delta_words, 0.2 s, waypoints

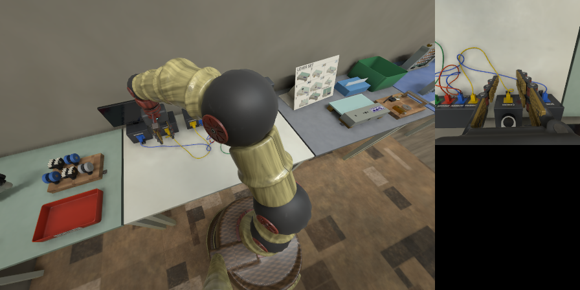R -251 579 424, 0 100 -1, -94 0 -35, 45. Base. Camera 749, 0 84 54, 100 0 0

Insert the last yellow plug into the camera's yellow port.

done
